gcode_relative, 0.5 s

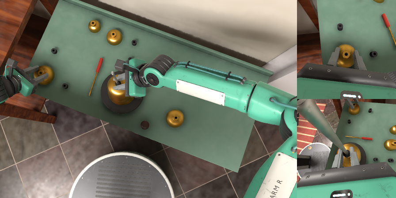R 541 14 185, -7 64 -77, 99 10 0, 19. L 583 332 45, 54 -36 -76, -56 -83 0, 38. Base. Camera 368 -99 1081, 14 1 -99, 9 -100 1

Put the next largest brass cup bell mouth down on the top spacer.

T1 G91 G1 X0.9 Y-2.4 Z-0.2 A0.0 B0.0 C0.0 S35.7
T2 G91 G1 X0.3 Y0.2 Z1.2 A-0.1 B0.0 C0.0 S0.0
